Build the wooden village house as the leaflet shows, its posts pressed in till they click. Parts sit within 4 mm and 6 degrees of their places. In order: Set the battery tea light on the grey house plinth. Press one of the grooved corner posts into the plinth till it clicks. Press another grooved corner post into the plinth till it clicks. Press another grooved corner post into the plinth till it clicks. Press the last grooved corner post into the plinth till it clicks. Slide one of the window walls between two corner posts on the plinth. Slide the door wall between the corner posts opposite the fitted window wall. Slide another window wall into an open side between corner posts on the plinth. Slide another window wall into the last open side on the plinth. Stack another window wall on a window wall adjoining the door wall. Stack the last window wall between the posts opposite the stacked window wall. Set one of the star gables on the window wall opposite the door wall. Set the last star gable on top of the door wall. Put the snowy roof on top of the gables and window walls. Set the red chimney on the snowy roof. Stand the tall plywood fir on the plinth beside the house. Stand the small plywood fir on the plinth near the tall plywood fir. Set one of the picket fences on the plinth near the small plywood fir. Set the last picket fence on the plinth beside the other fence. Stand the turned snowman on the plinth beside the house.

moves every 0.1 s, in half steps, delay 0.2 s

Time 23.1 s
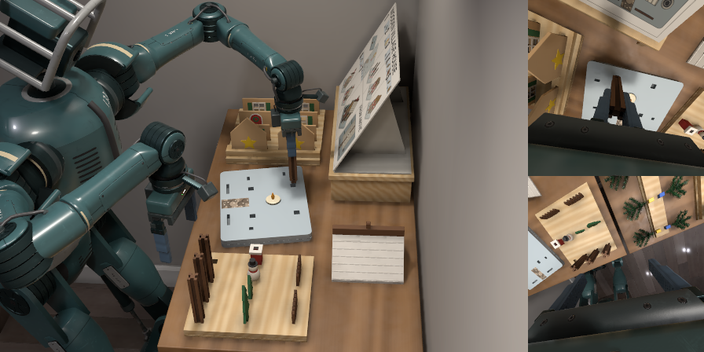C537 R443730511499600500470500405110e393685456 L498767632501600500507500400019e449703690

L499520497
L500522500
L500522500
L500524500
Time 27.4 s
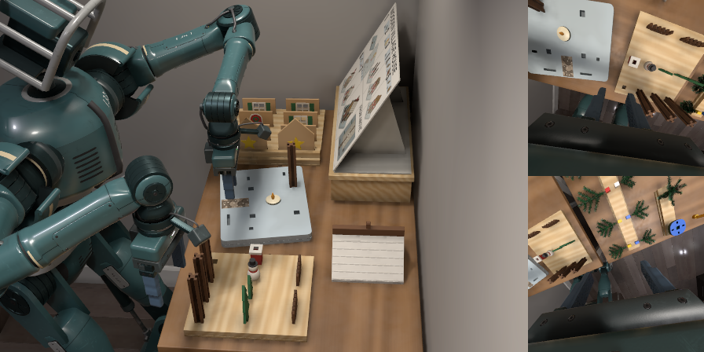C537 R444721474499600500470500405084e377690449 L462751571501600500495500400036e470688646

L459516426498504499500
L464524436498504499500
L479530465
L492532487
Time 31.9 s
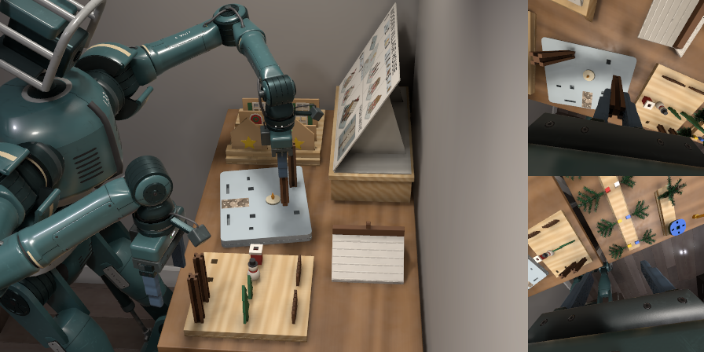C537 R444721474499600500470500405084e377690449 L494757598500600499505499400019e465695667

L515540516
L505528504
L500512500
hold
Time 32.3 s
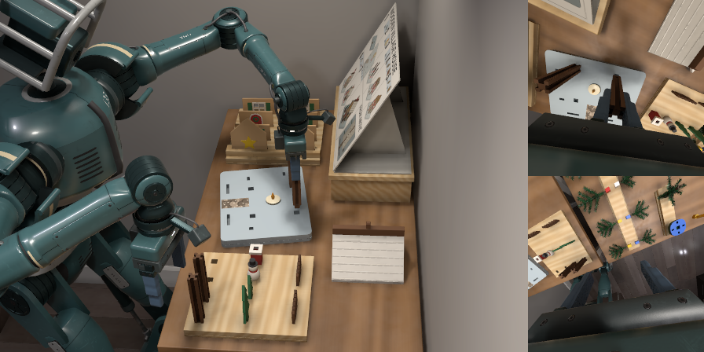C537 R444721474499600500470500405084e377690449 L500765604500600499506499400019e464699670

hold
L499508497500498500500
L497514497
L496520499
L498520499
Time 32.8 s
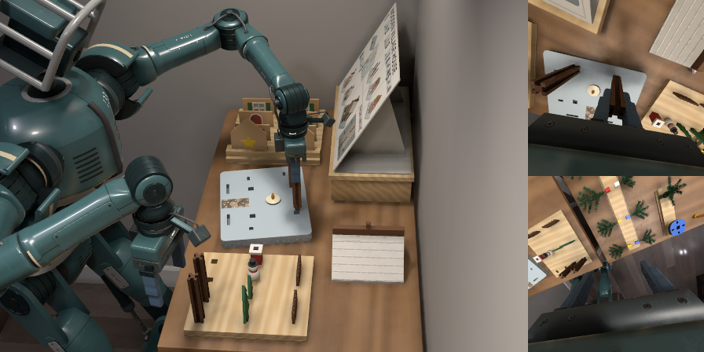C537 R444721474499600500470500405084e377690449 L500767604500600499507499400019e464700670

L500524500
L500526500
L500526500
L500530500
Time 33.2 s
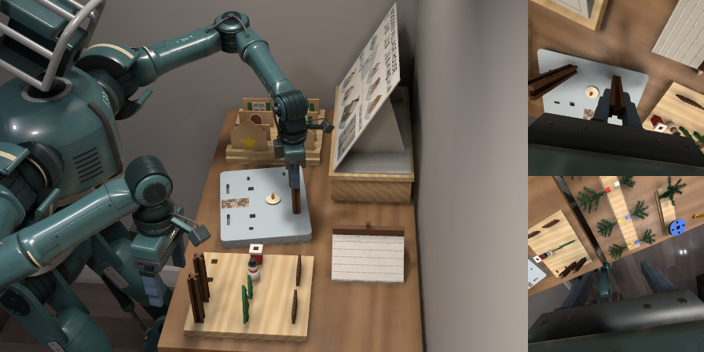C537 R444721474499600500470500405084e377690449 L499771604500600500507500400019e464701670

L500532500
hold
R504502499
hold
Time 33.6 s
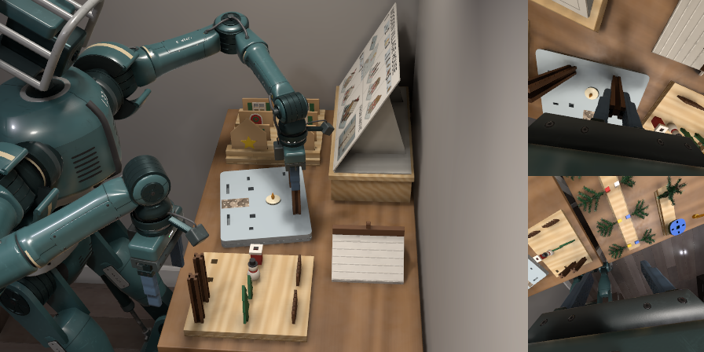C537 R443721474500600500470500405084e377690449 L499772604500600499507499400019e465702669

L500530500
L500514500
L500500500
L500496500
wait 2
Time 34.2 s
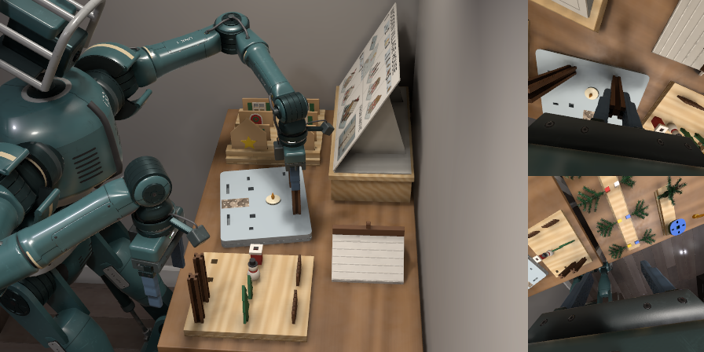C537 R444721474499600500470500405084e377690449 L499772604500600499507499400019e464702670

hold
L501496498501500503517
hold
hold
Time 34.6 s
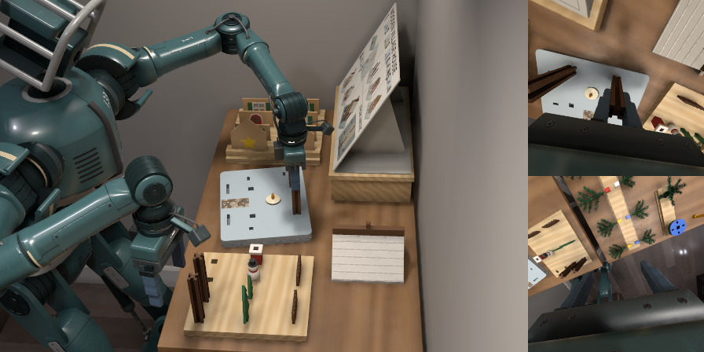C537 R444721474499600500470500405084e377690449 L499772604500600499507499400019e464702670

L498500499500500500500
L499498502
L499476502
L500452500e494474504
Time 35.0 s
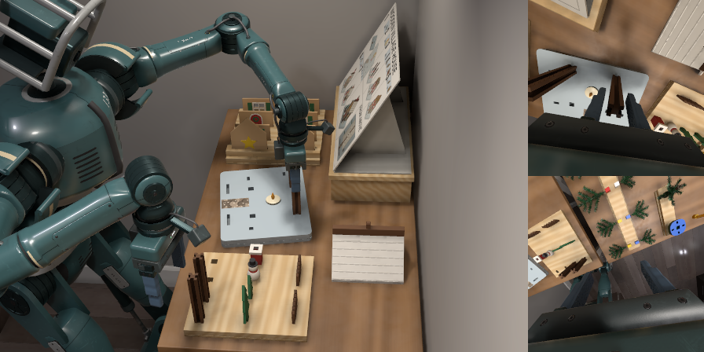C537 R444721474499600500470500405084e377690449 L499771604500600500507500400036e465702669

L499436497
L493436489
L475452468500502500500
L458474445500504500500
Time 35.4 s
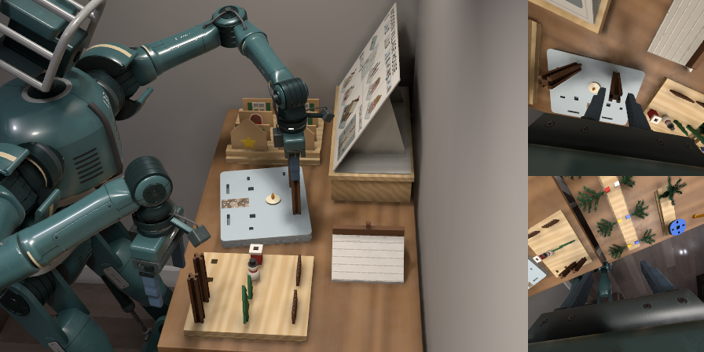C537 R444721474499600500470500405084e377690449 L499761604500600500507500400036e464698670

L449490429500506500500
L447496423500506500500
L443502422e521486442
L440504419500504500500
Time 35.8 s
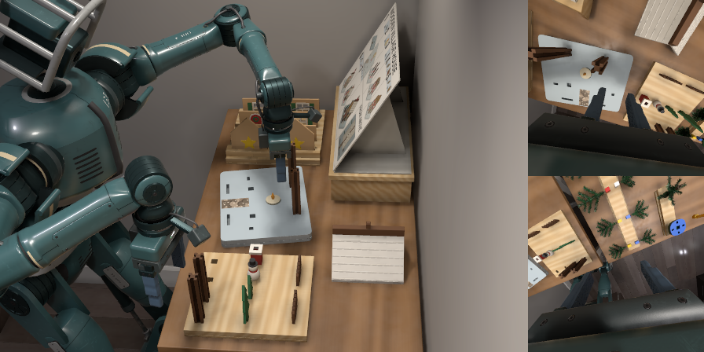C537 R444721474499600500470500405084e377690449 L492755593500600500505500400036e466694664

L439504416500506500500
L439504416500506500500
L442504420498506499500
L440504419498506499500e508494418
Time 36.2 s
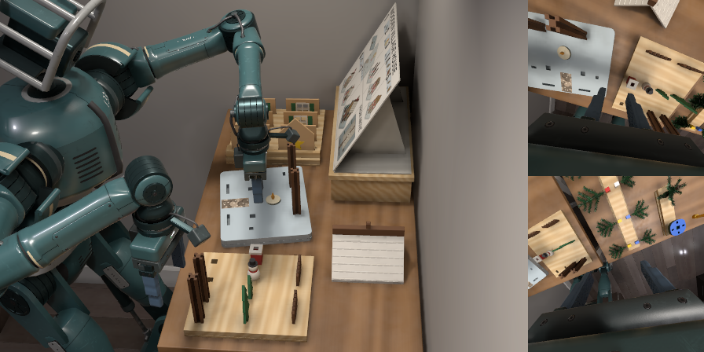C537 R444721474499600500470500405084e377690449 L477756574500600500500500400036e470692650

L441504417499506502500e503492414
L441504417500506500500
L441504417500506500500
L441504417498506499500
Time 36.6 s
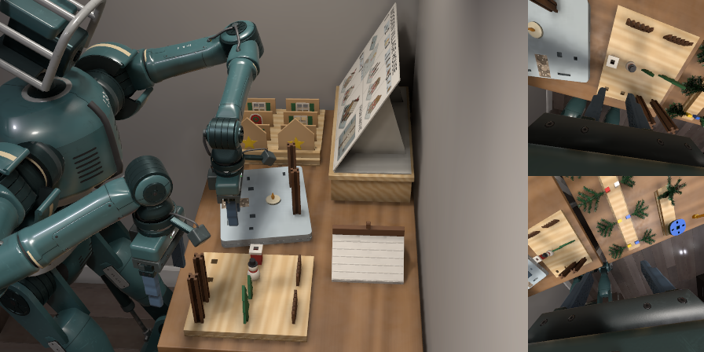C537 R444721474499600500470500405084e377690449 L464757556500600500496500400036e472691632

L447504428498504499500
L455504437498504499500
L466506454
L477508468500502500500
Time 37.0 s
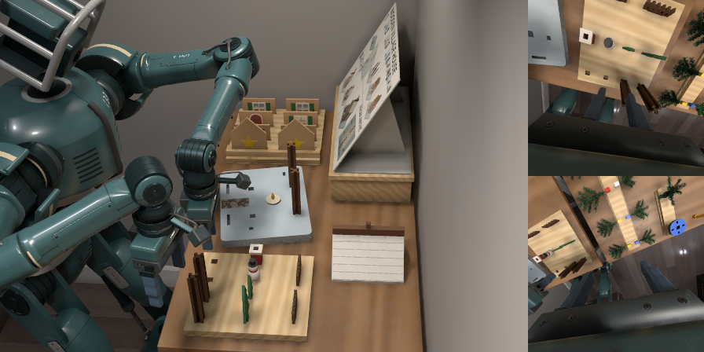C537 R444721474499600500470500405084e377690449 L451758539501600500492500400036e470691614

L490506486
hold
L500500500
hold
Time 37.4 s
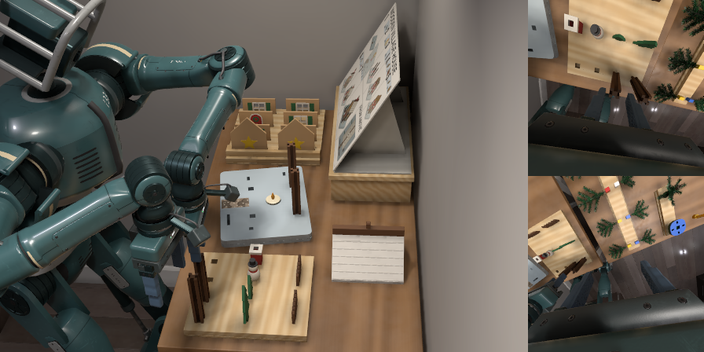C537 R444721474499600500470500405084e377690449 L447759534501600500491500400036e468692605

L500502500
L497520501499502502500
L495538502
L497548503
L497552501e502522494
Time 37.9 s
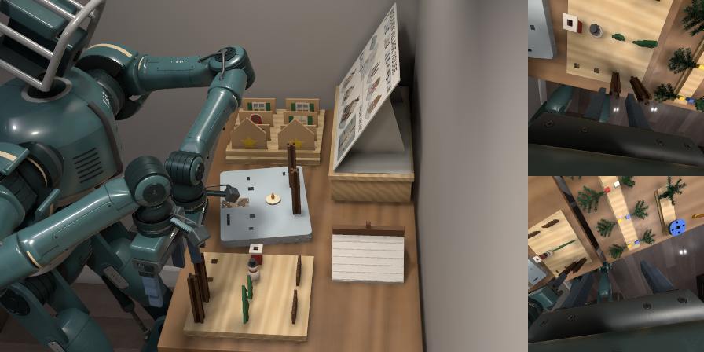C537 R444721474499600500470500405084e377690449 L447761534500600500490500400036e468693605

L500544500e500516494
L500532500
L500516500
L500506500
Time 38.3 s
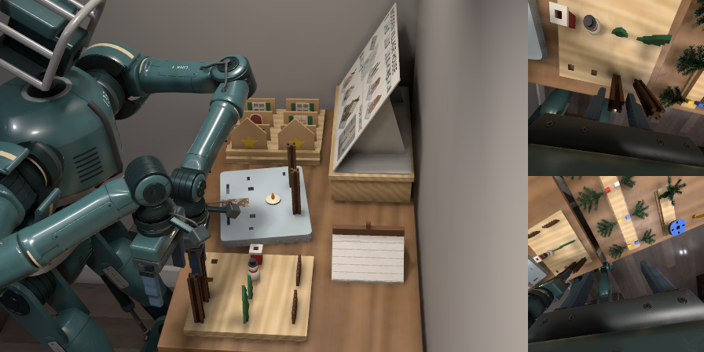C537 R444721474499600500470500405084e377690449 L446771534500600500490500400036e468698604

hold
hold
L500498500500500500464
hold
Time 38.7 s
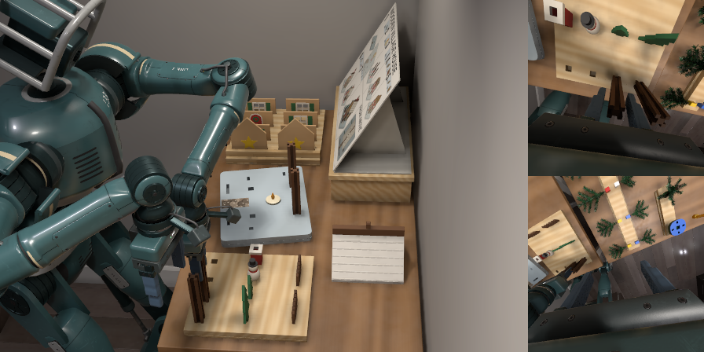C537 R444721474499600500470500405084e377690449 L446773534500600500490500400036e468699604

hold
hold
hold
hold
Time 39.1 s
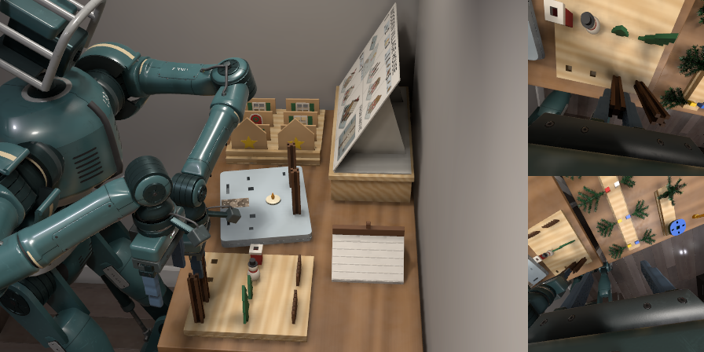C537 R444721474499600500470500405084e377690449 L446773534500600500490500400020e468699604

L500496500
L502476501
L502452505
L507440528500498500500
L513442553
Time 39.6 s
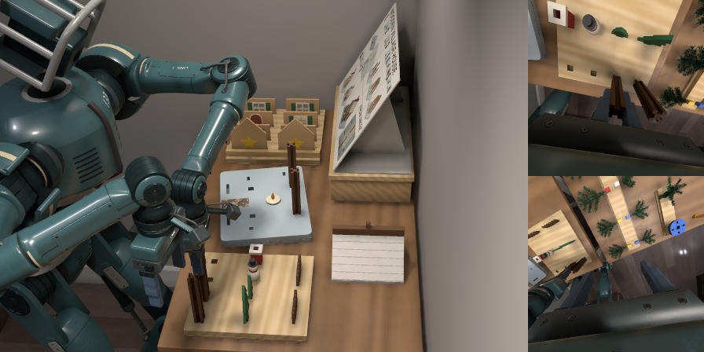C537 R444721474499600500470500405084e377690449 L447769534500600500490500400019e468698604

L518458574500496500500
L520474586500496500500
L522484593499496502500
L522490593501496503500
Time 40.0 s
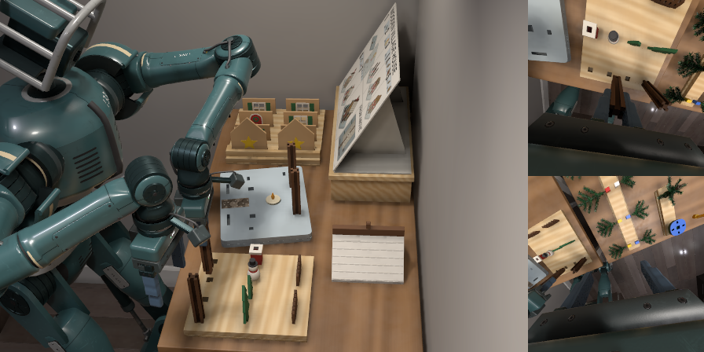C537 R444721474499600500470500405084e377690449 L450759546500600499492499400019e470691616

L523496595502494501500e497492597
L523498595503494499500e491494601
L522500597500494500500e484502605
L522504597e477508606
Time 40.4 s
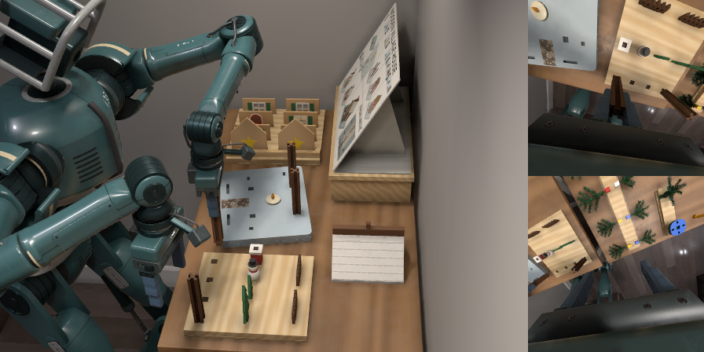C537 R444721474499600500470500405084e377690449 L455757567500600499496499400019e472689637

L524506600502496501500
L522504597502494501500
L523506595
L523508591500496500500
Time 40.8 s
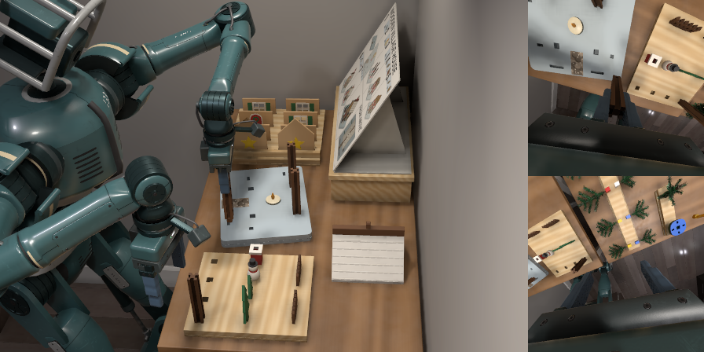C537 R444721474499600500470500405084e377690449 L460758588500600499499499400019e467691660

L521508588500494500500
L520510586
L521512582503496499500e442520566
L520514580503496499500e441518557
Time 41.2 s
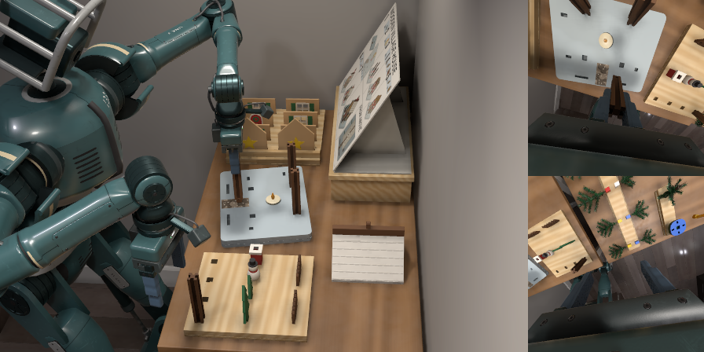C537 R444721474499600500470500405084e377690449 L465759608500600498503498400019e456696681

L518516574500496500500e443520547
L515522565500496500500
L512524545
L506526524
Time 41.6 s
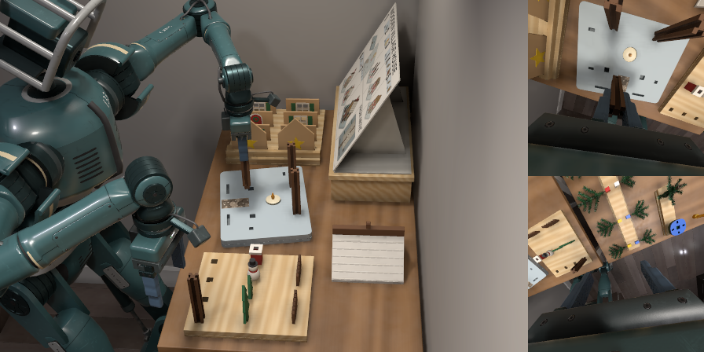C537 R444721474499600500470500405084e377690449 L469762623500600499506499400019e443701694

L503516510
hold
L500500500
hold
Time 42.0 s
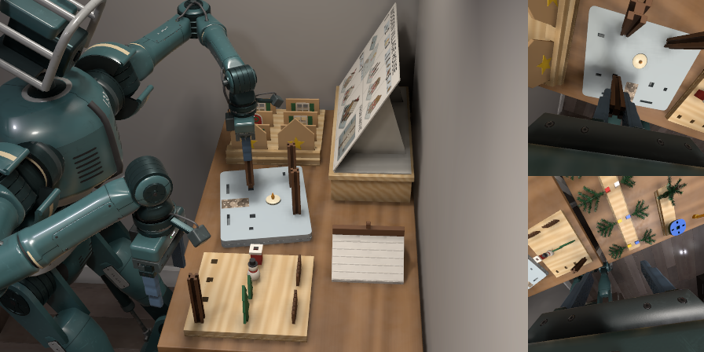C537 R444721474499600500470500405084e377690449 L471767630500600499507499400019e438704698

hold
L499506502502498501500
L499512504
L499518502
L499520502
L500522500
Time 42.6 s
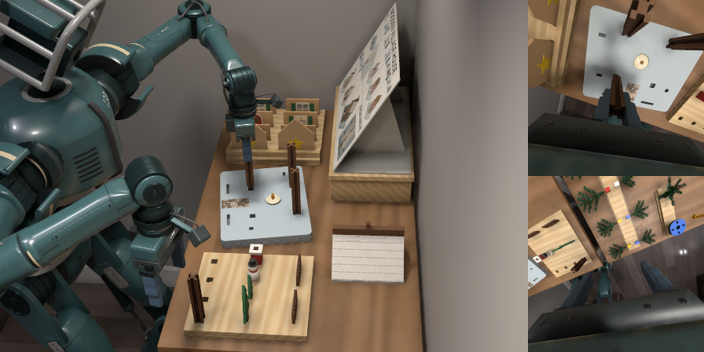C537 R444721474499600500470500405084e377690449 L471768630500600500507500400019e438704698

L500524500
L500524500
L500530500
hold
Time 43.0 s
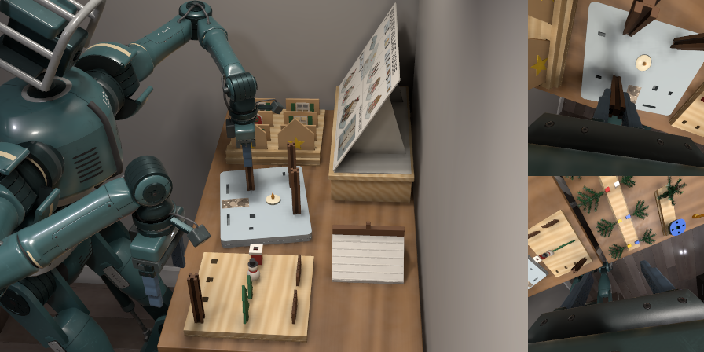C537 R444721474499600500470500405084e377690449 L471772630500600500508500400019e439705698

L500530500
hold
hold
L500514500
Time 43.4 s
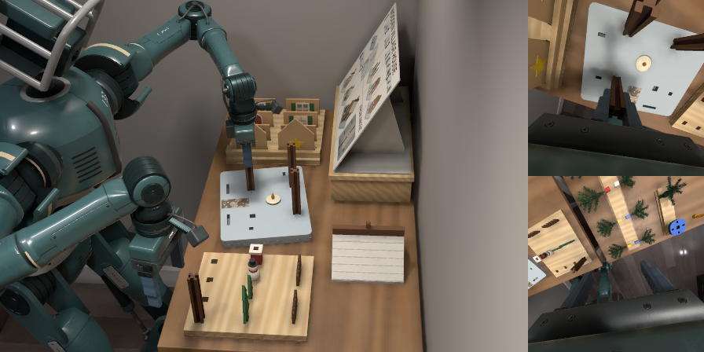C537 R443721474500600500470500405084e377690449 L471772630501600500507500400020e439705698

L500500500
L500498500
hold
hold
hold
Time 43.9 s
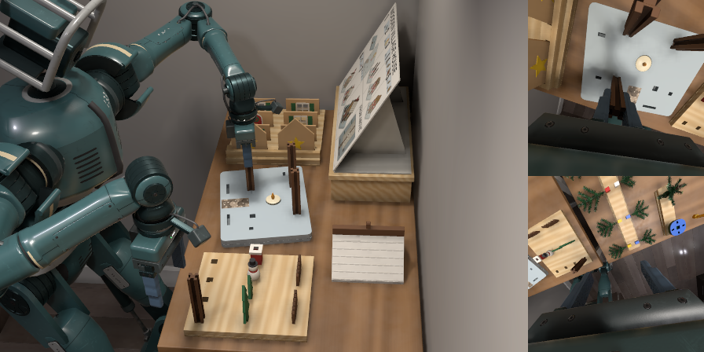C537 R444721474499600500470500405084e377690449 L471772630501600500507500400019e438706698

L501498498499500502517
hold
hold
hold
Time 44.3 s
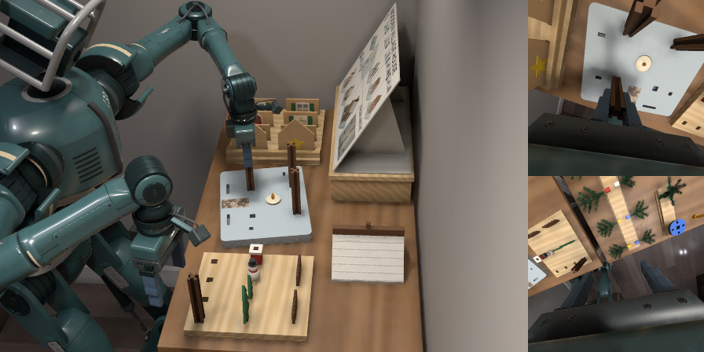C537 R444721474499600500470500405084e377690449 L471772630501600500507500400025e438705698

L499494502
L499472502
L500446500
L501426498
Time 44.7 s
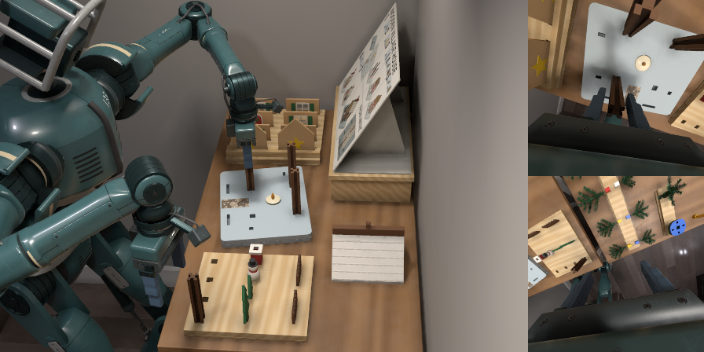C537 R444721474499600500470500405084e377690449 L471772630500600500507500400036e438705698

L498418493502498501500
L493434466502488501500e530468477
L488454434500476500500e551458459
L481476412500468500500
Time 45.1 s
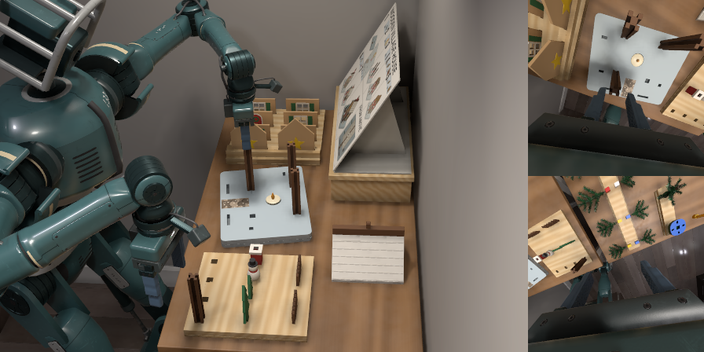C537 R444721474499600500470500405084e377690449 L470755629500600500509500400036e438703698

L478492403499464502500
L477504398499462502500
L478506396500462500500e567464409
L478508396498462499500e559468402
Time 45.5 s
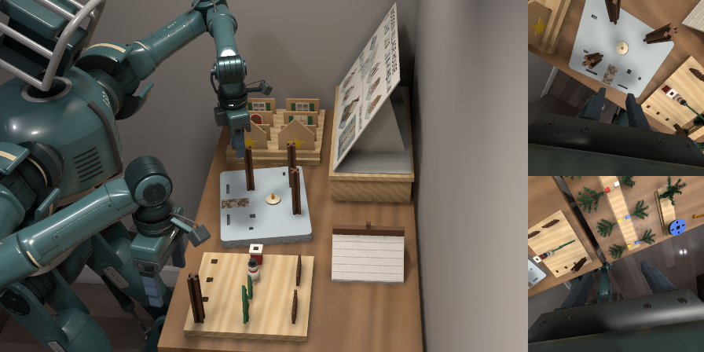C537 R444721474499600500470500405084e377690449 L466750610500600500533500405036e451694686

L480508397498462499500e551474399
L478510396498462499500e545480393
L478510396498462499500e535484391
L478508396498462499500e525488388
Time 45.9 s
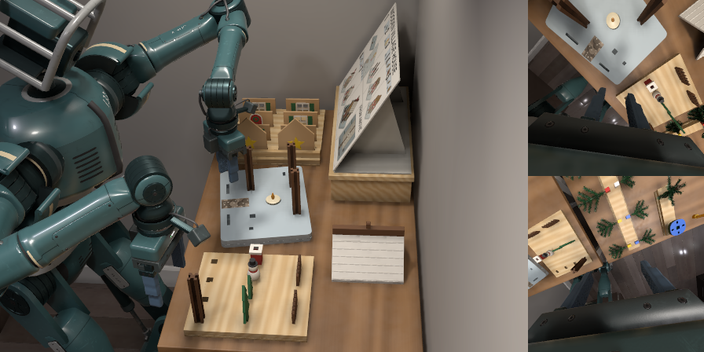C537 R444721474499600500470500405084e377690449 L461752587500600500557500418036e464687665

L480508397498462499500e517490389
L478508394498462499500e510494389
L478510396500462500500e501498390
L480510397500462500500e494502394
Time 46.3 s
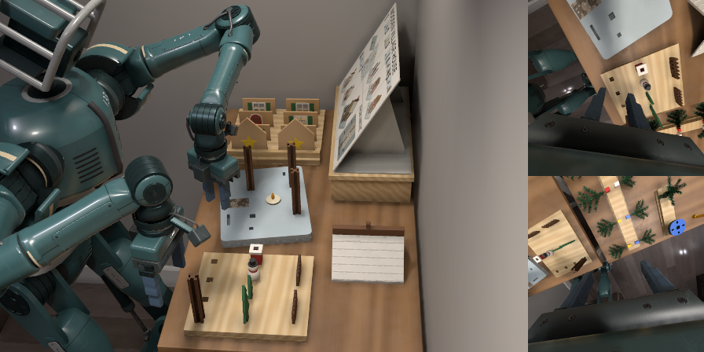C537 R444721474499600500470500405084e377690449 L456754567500600500576500435036e470684640

L480508395498462499500e486502397
L480506397498462499500e478504401
L478508396498462499500
L481508404498466499500
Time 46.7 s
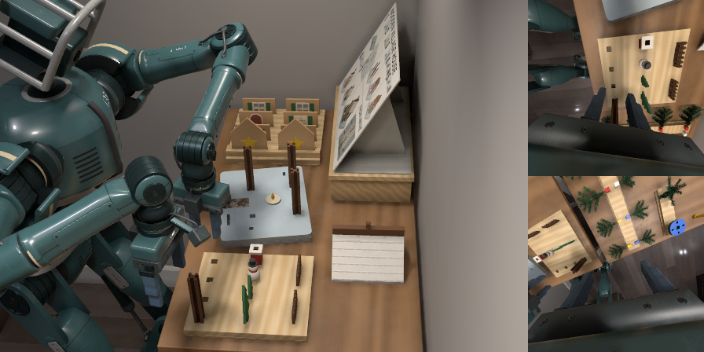C537 R444721474499600500470500405084e377690449 L451756545500600500591500458036e469684616

L484508415498468499500
L488508438498476499500
L493510459498486499500
L498508482498494499500
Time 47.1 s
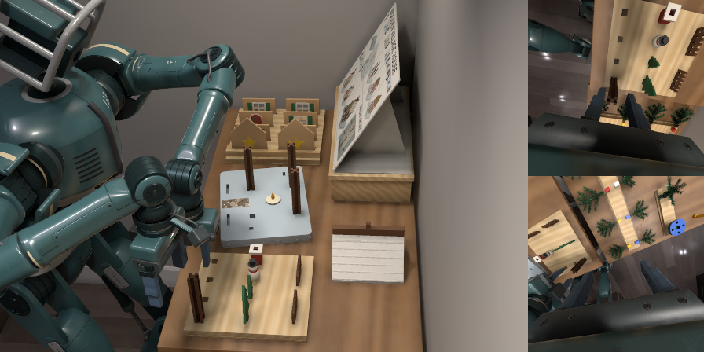C537 R444721474499600500470500405084e377690449 L446758522500600500599500486036e462687597

hold
hold
L502498501
hold
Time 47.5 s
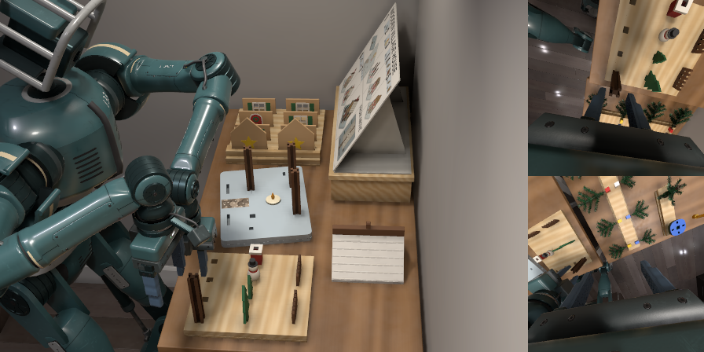C537 R444721474499600500470500405084e377690449 L445759519500600500600500491036e460689592

hold
L500520500
L498540499
L498552499502502501500
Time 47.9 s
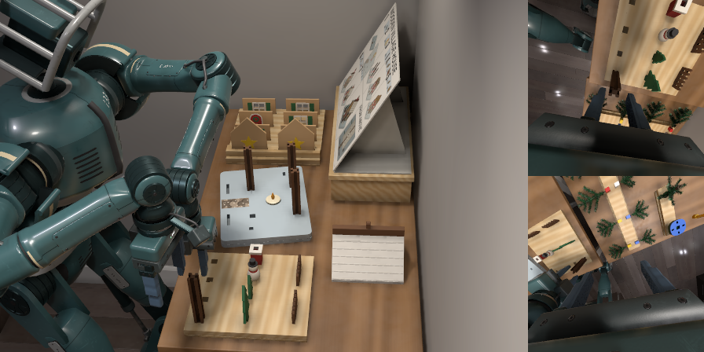C537 R444721474499600500470500405084e377690449 L445759519500600499600500490036e460689592

L500552500
L500544500500500500500
L497532501
L500516500
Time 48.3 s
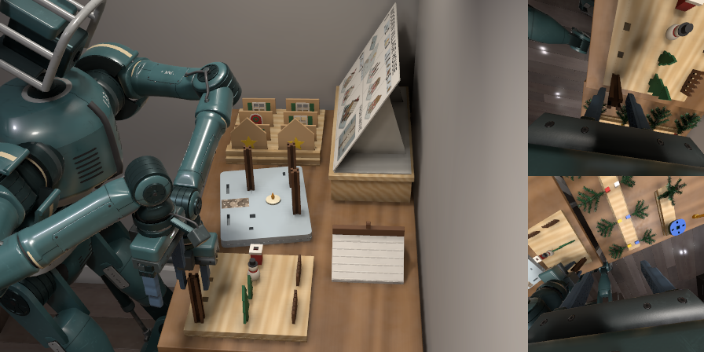C537 R444721474499600500470500405084e377690449 L445770519500600500599500490036e460694590

hold
L500500500
hold
L500500500500500500464
hold
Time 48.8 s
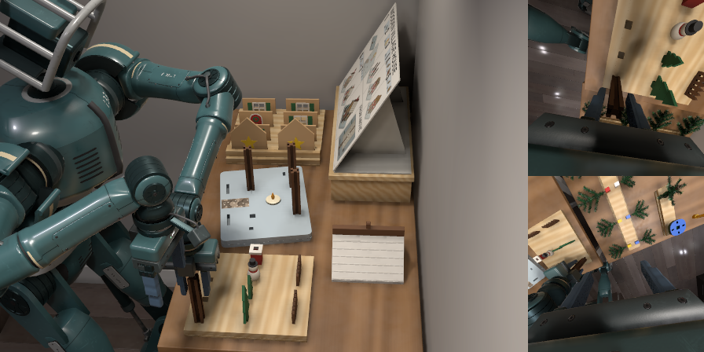C537 R444721474499600500470500405084e377690449 L445773519500600500599500490036e460696590

hold
hold
hold
hold
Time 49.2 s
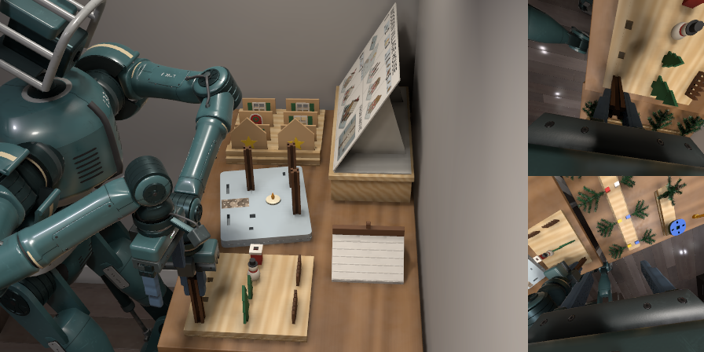C537 R444721474499600500470500405084e377690449 L445773519500600500599500490020e460696590

L500496500
L501476503
L504456508
L512452532500498500500
L518460557500496500500
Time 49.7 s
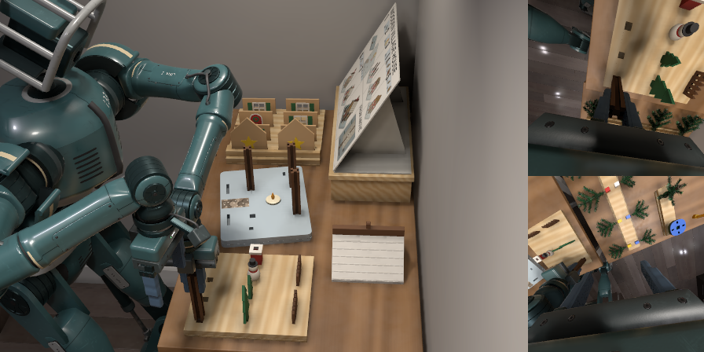C537 R444721474499600500470500405084e377690449 L445769519499600500599501490019e460695590

L524474576500496500500
L525484583500496500500e525470577
L528488589502494501500
L527490590502494501500
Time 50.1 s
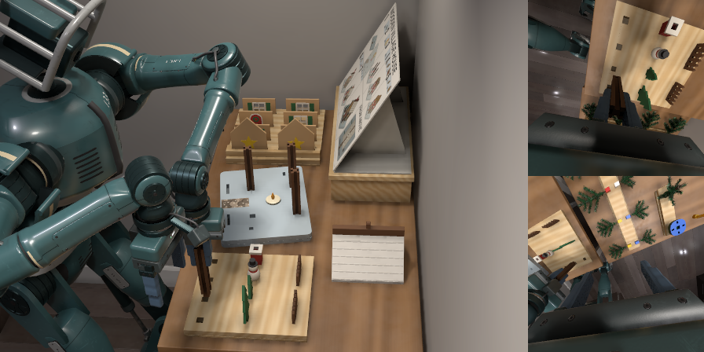C537 R444721474499600500470500405084e377690449 L449762532500600499600500492019e465688601

L528494593502494501500
L528496593500494500500
L530496594500494500500
L530498594502496501500
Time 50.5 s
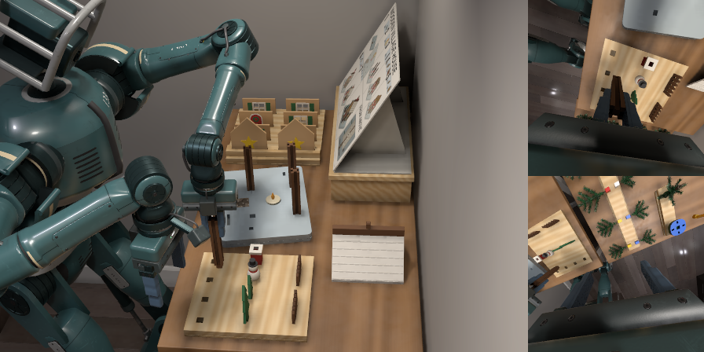C537 R444721474499600500470500405084e377690449 L456760552500600499600500497019e469684620

L528500593502496501500
L529500591502494501500e486498591
L527500590500494500500e479500593
L525504585500496500500e477508587
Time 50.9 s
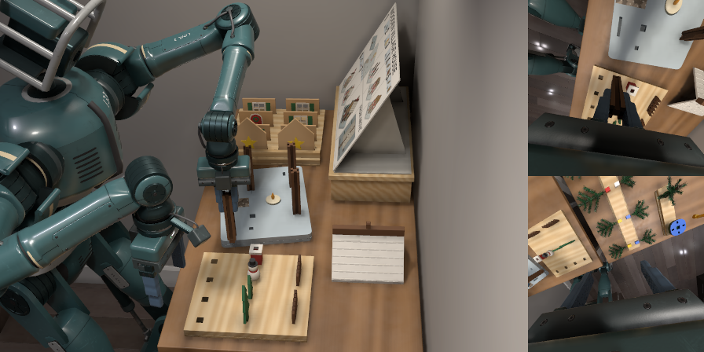C537 R444721474499600500470500405084e377690449 L462760572500600499600500501019e470684642

L526506582500496500500e475512582
L525508577502494501500
L523512572
L519518564501496498500
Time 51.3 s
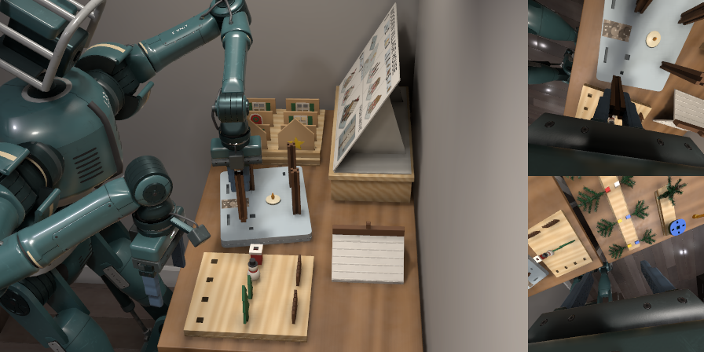C537 R444721474499600500470500405084e377690449 L468761590500600499600500504019e465685661

L513522545
L508524524
L503516510
L501506503
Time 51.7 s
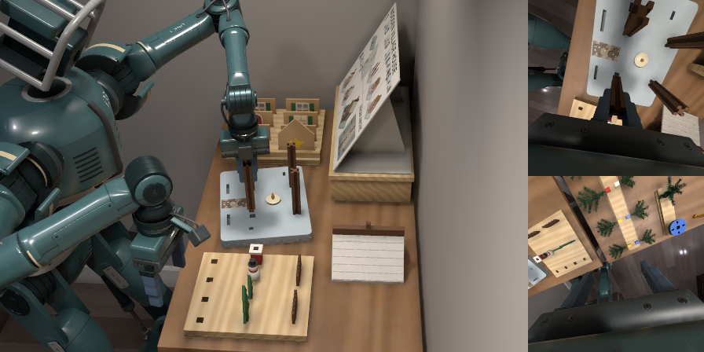C537 R444721474499600500470500405084e377690449 L472765602501600499600499507019e460689674

hold
hold
L501506496
L501514496499500502500
L501518498
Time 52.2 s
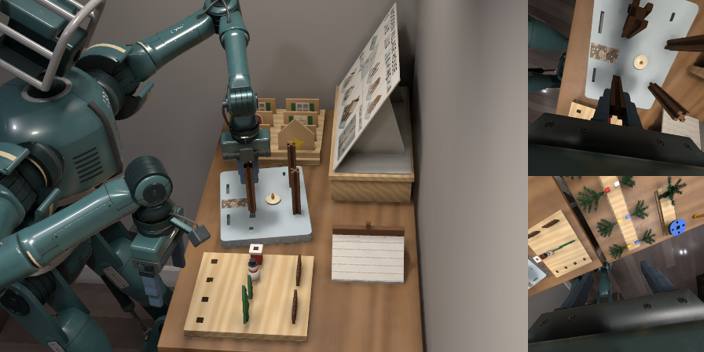C537 R444721474499600500470500405084e377690449 L473766603501600500600499507019e459691675

L500520500
L498522499
L500526500
L500524500
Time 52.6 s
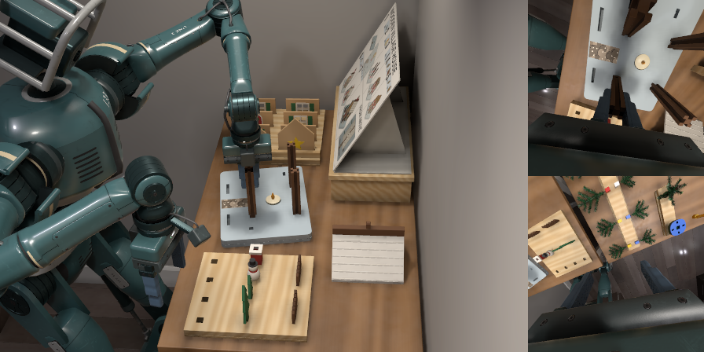C537 R444721474499600500470500405084e377690449 L473770602500600499600500507019e460692674

L500526500
L502528501
hold
hold
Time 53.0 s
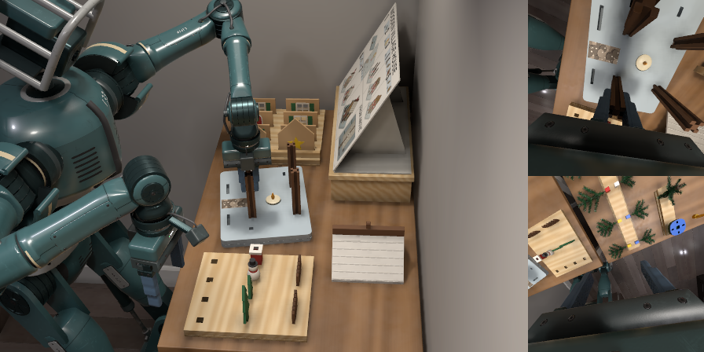C537 R443721474500600500470500405084e377690449 L472772602500600500600500507019e461693673

hold
L501512503e501500498
L502498501e498492499
L502496501
hold
